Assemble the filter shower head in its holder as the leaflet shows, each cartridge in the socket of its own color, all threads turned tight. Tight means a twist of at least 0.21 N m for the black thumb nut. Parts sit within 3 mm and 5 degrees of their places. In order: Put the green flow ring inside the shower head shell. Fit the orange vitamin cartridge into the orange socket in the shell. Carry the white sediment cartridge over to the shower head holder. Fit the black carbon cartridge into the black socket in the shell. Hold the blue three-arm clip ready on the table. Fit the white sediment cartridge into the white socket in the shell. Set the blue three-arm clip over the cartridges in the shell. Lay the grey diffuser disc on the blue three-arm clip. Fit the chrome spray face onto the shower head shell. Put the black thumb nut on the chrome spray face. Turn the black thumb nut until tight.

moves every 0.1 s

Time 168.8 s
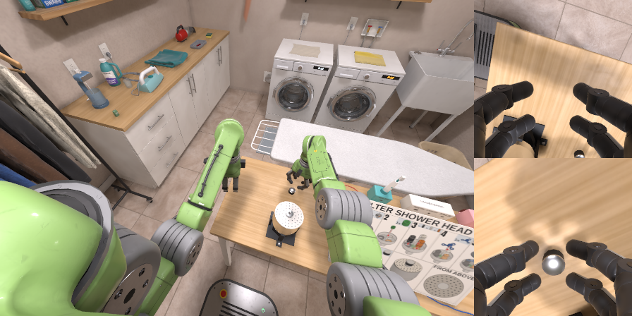C551 R575688366500600500572500431025t518480647i518520646m482520646r482480646e563602293 L497651344500600500507500600037t518526646i518473646m482475646r482525646e467613277

hold
R497502496
R495505493e498509495
R491512489e496518489
R489516487
R491519489
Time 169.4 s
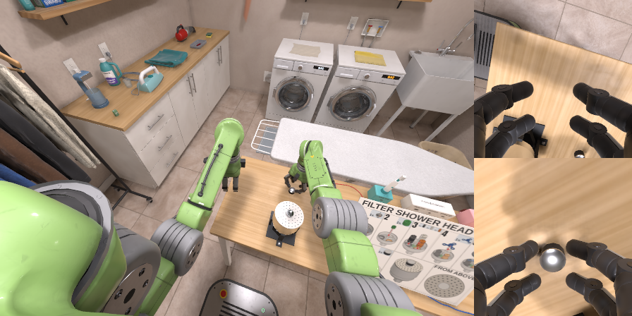C551 R572692363500600500572500431025t518480647i518520646m482520646r482480646e561608289 L497651344500600500507500600037t518526646i518473646m482475646r482525646e467612277

R496517495
R499514498
R500508500
R500504499
hold
